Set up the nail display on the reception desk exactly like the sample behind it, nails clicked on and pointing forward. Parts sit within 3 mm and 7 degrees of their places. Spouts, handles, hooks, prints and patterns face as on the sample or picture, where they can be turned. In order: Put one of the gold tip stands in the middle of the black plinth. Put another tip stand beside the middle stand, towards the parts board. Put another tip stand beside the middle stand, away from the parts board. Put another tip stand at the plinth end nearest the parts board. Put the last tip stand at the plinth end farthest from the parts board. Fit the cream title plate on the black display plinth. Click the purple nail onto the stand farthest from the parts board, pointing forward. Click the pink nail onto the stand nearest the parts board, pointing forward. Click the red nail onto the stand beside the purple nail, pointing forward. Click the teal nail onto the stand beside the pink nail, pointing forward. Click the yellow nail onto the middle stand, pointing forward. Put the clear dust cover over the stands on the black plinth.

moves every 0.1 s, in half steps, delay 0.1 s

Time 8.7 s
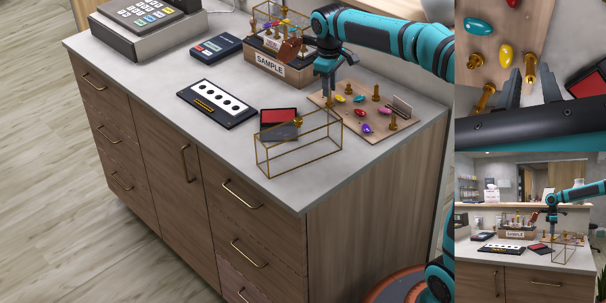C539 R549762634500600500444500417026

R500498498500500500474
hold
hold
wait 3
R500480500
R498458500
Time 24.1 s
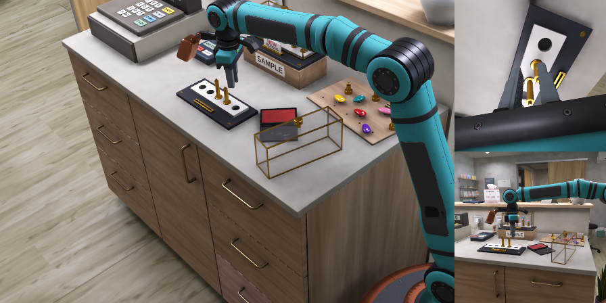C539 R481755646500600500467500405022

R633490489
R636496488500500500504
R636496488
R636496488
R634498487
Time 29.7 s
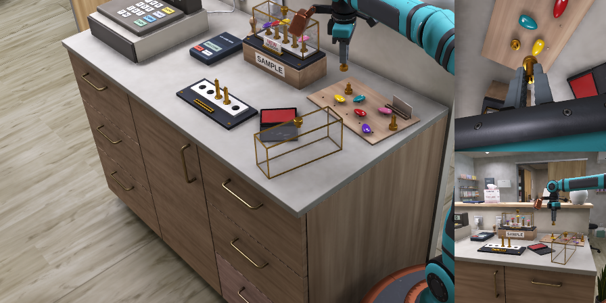C539 R558741643501600500467500405011

R367498523
R366498525
R366500525
R366500525
R369498523
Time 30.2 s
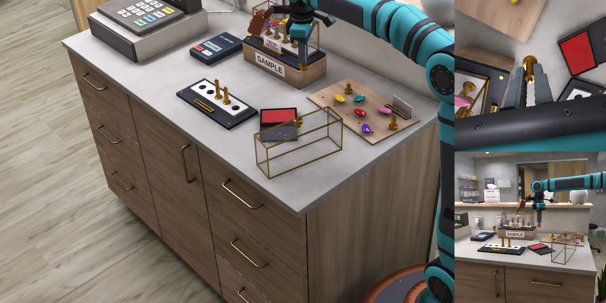C539 R529741649501600500467500405011

R368498525
R368498525
R368498525
R369498523
R371496524
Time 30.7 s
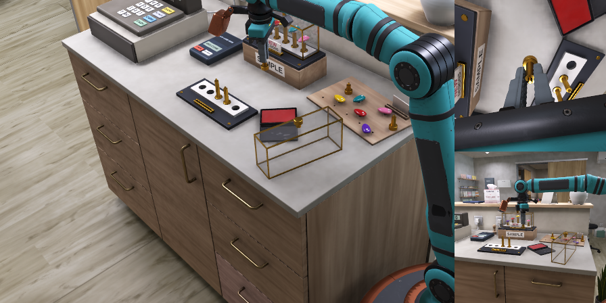C539 R501742654501600500467500405011

R370498526
R370500526
R370508526
R377520523
R398548520
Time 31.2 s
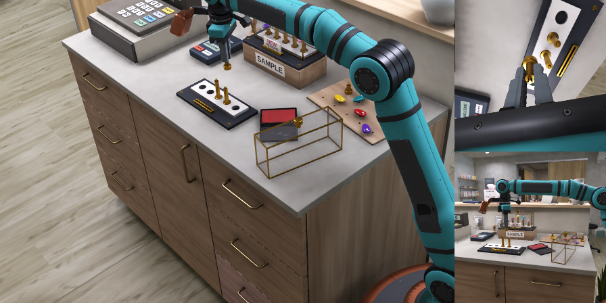C539 R472742660500600500467500405011

R423572514
R456578507
R479564503
R496538499
hold
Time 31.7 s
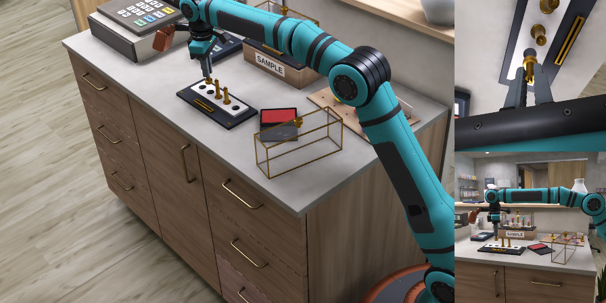C539 R459756663500600500467500405011

hold
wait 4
R504494499
hold
hold
hold
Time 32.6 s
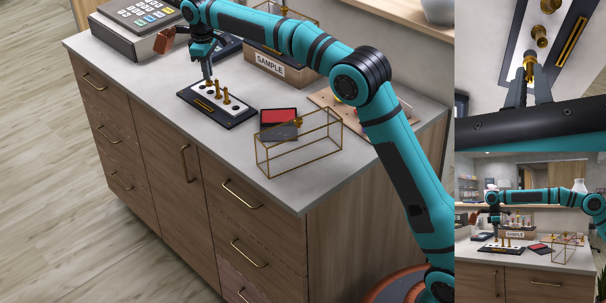C539 R459757663500600500467500405011

hold
R502510498
R502524498
R502536498
R502538498
R502532498
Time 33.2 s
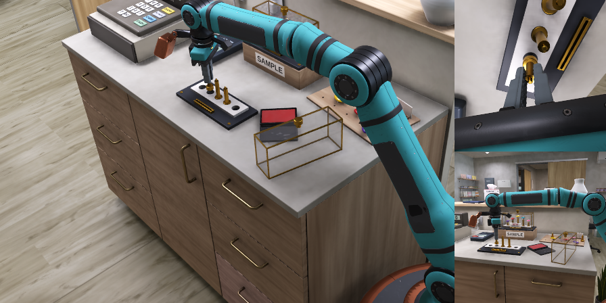C539 R459762663500600500467500405011

R502524498
R502512498
R502504498
hold
hold
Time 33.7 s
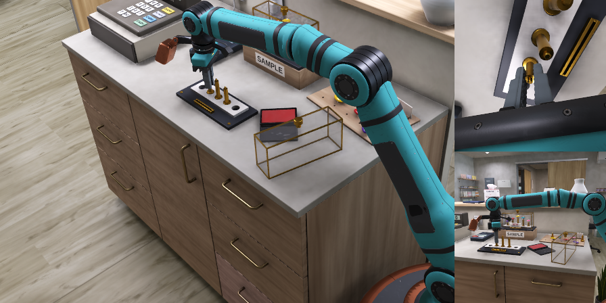C539 R459766663500600500467500405011

R502500498500500500511
hold
hold
R502496498
R502484498
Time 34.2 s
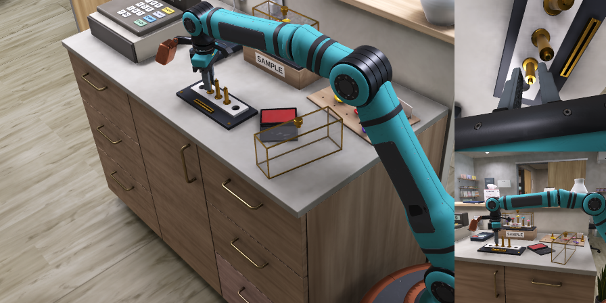C539 R459767663500600500467500405022

R502468498
R509438495
R520408489
R546398477
R577412464
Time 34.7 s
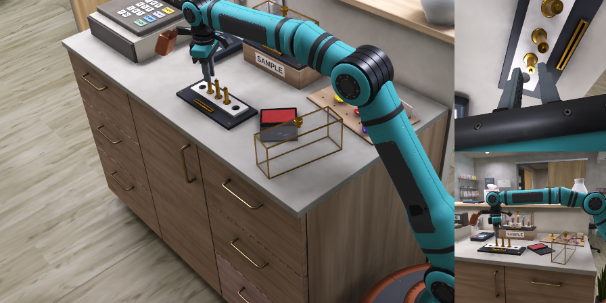C539 R461756662500600500467500405022

R605442450500500500504
R621468443
R627486440
R630494438
R630498438
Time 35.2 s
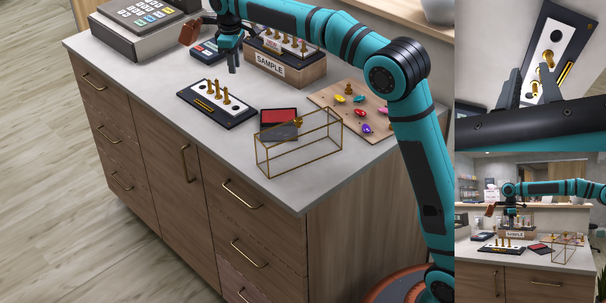C539 R483747651500600500467500405026

R632498438
R630498438
R630496438
R630496438
R630496438
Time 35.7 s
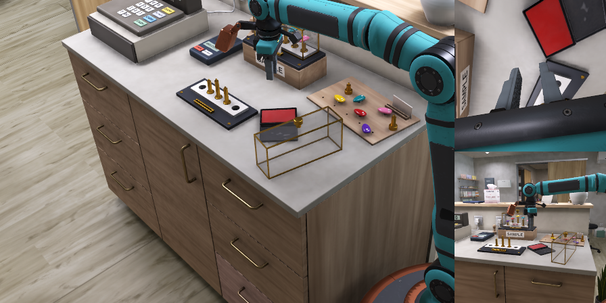C539 R511747639500600500467500405026

R630498438
R630498438
R630496438
R630496438
R630496438
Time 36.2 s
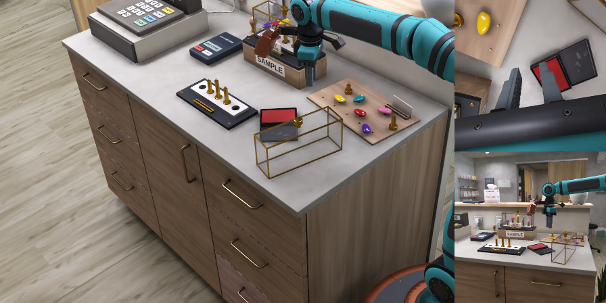C539 R538747626500600500467500405026

R630498438
R630498438
R630498438
R630498438
R628502438
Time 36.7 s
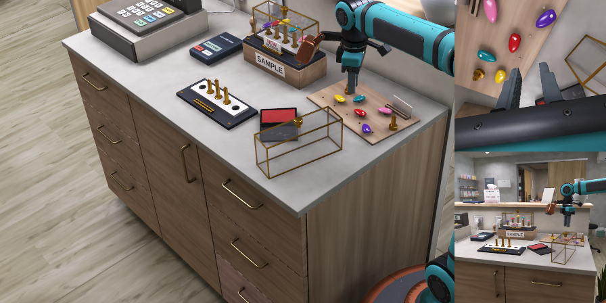C539 R566747613499600500467500405026

R621518441
R608542447
R581560460
R549564475
R522550489
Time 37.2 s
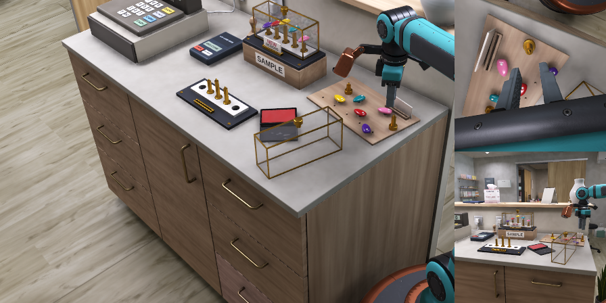C539 R588755602499600500467500405026

hold
R502508498
hold
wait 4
R498500498
hold
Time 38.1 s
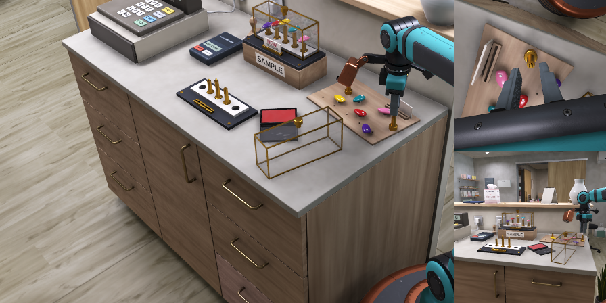C539 R590760602500600500467500405026

hold
hold
R501510496
R501522496
R501538496
R500546498
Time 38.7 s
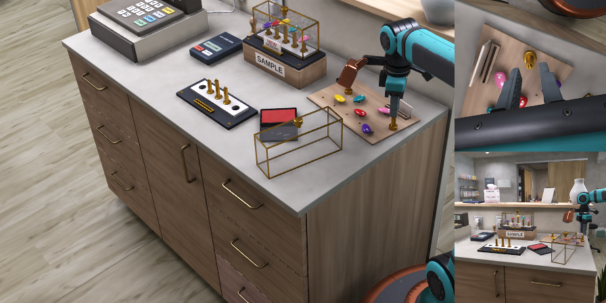C539 R590762601500600500467500405026

R500542498
R500532498
R500516498
hold
hold
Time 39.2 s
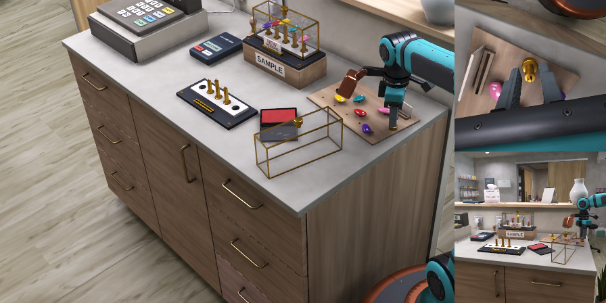C539 R590770601500600500467500405026

hold
R500498498500500500474
hold
hold
hold
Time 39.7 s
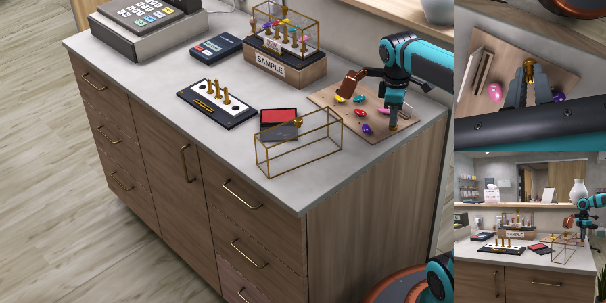C539 R590770601500600500467500405011

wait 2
R500482500
R496462499
R483430505
R464408510
R436406522500498500500
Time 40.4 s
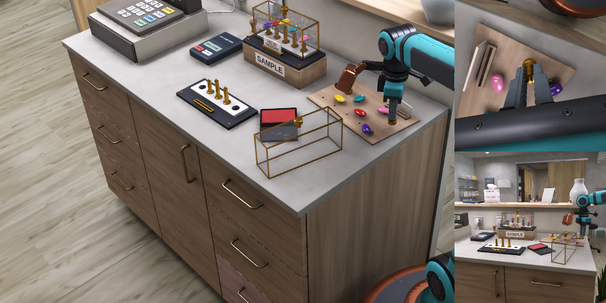C539 R588763602500600500467500405011

R410420528500494500500
R391444535500492500500
R380462537500492502500
R374478540500492502500
R372488540500490502500
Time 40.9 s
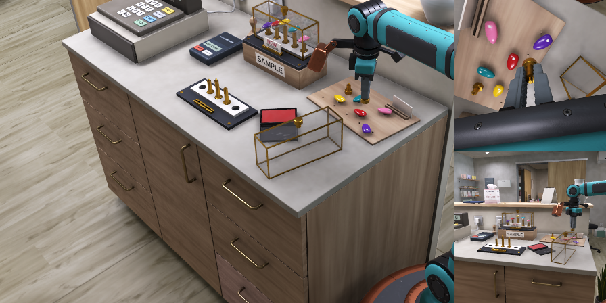C539 R568749609501600500471500404011

R372496540500490502500
R372498542500490502500
R372500542502490502500
R372500542502490500500
R372500542502490500500
